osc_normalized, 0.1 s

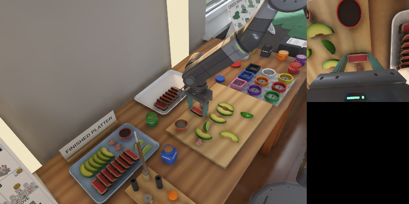R 578 59 31, -1 0 -100, 99 -15 -1, 66. Base. Camera 245 641 693, 53 -52 -67, -77 -63 -12

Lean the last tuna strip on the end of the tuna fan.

[0.002, -0.001, 0.050, 0.000, 0.000, 0.000, -0.14, 0.000, 0.000, 0.000]
